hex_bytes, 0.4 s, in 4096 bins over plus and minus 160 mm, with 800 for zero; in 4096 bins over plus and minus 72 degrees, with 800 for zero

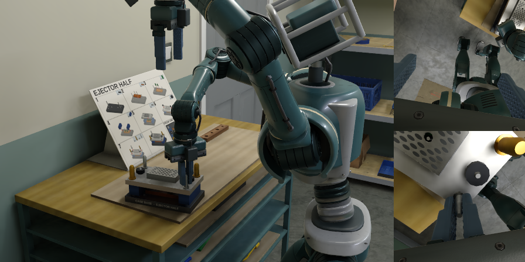R -34 606 1270, 0 100 0, 88 0 48, 10. L -62 217 1094, 0 100 0, 27 0 96, 110. Base. Camera 713, 0 34 94, 100 0 0

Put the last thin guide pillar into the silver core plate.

8008007F3800800800C85800800800800800800000800800800
